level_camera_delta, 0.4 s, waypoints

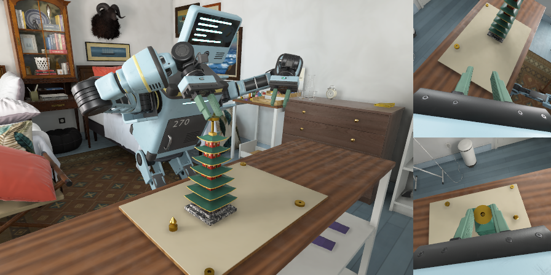R 21 151 730, 44 75 -50, -74 -1 -67, 35. L 290 163 1028, -32 74 -59, -88 0 47, 37. Base. Camera 477, 1 29 96, 100 -2 0

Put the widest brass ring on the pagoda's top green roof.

R500509499500500500493 L500500500
